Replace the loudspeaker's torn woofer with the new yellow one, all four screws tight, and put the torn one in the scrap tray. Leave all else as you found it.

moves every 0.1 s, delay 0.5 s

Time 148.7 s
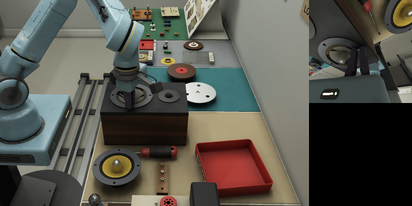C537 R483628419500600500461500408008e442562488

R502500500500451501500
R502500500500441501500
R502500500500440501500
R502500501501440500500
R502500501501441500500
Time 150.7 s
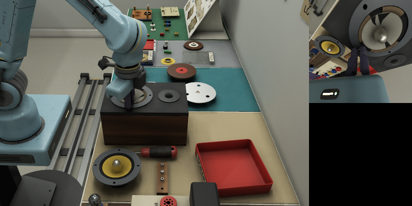C537 R483628421499600500535500594007e419543457

R502500500501447499500
R502500500501449500500
R502500500500448500500
R502500500500448499500
R502500500501456499500
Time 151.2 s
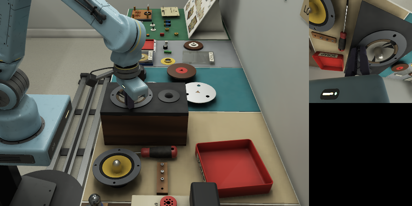C537 R482628421499600499442500581007e416542452

R502500501501476500500
R502500501501493500508
hold
hold
hold
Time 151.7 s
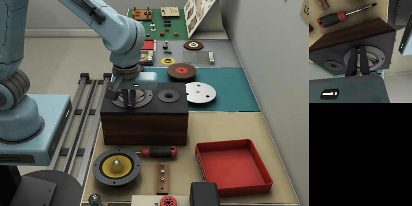C537 R482628420500600499400500497007e415542449

hold
hold
R501500501500508499500
R500500502500517499500
R500500503501532500500
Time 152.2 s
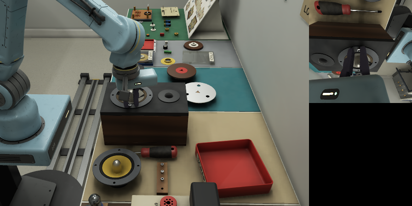C537 R482628420500600500403500475015e415542448

R500501503501545500500
R501501503501552500500
R502501503500554499500
R502500502500554500500
R502500502500552500500e505501510
R502501502500552500500
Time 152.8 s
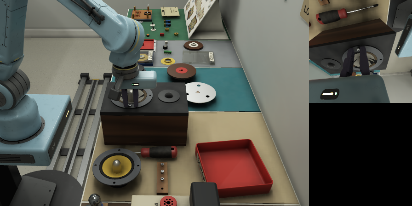C537 R482628420500600500400500508015e414542449

R503501502500553500500
R503500500500554500500
R503500500500554500500
R502500499500555499500
R503500498500555499500
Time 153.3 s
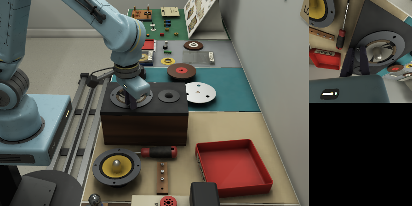C537 R483628422500600500451500587015e416542453

R502500498501555500500e509504512
R502500498501557500500
R502500498500557500500
R501500497500557500500
R500501497500558500500
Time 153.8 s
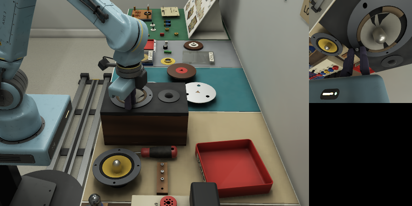C537 R484628422500600499548500588015e419543457

R499500497500559500500
R499500497500559500500e513509520
R498500497500559499500
R498500498500560499500
R497500498500560500500e519516525
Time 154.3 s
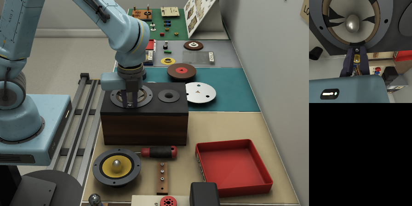C537 R485628420500600500600500500015e424545464

R497501499500559500500
R497501500500555499500
R497500501500550499500
R499500502500536500500
R499500501500516500500
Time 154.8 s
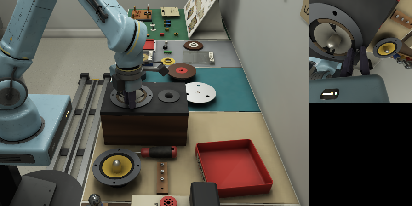C537 R484628419500600500544500410015e431550474

R500500501500504500491
hold
hold
hold
hold
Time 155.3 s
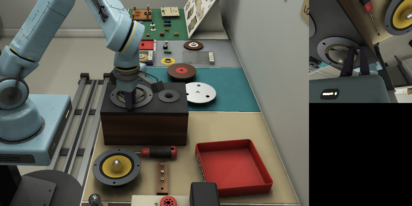C537 R483628419500600500462500408015e440560486

R500500500500499500497
hold
hold
R501500500500476500500
R502500500500451501500
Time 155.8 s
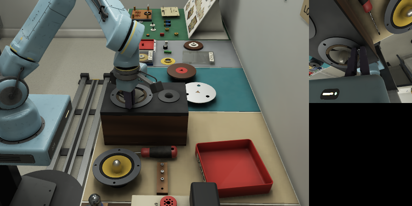C537 R483628419500600500461500408007e441561487

R502500500501441501500
R502500500501439501500
R502500501500440500500
R502500501500440500500
R502500501500441501500
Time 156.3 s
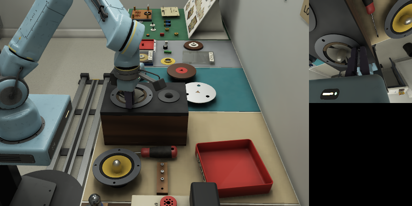C537 R484628419500600500484500401007e439559485

R502500501500440501500
R502500501500440500500
R502500501500440500500e492495486
R502500501500442500500
R502500501500443500500
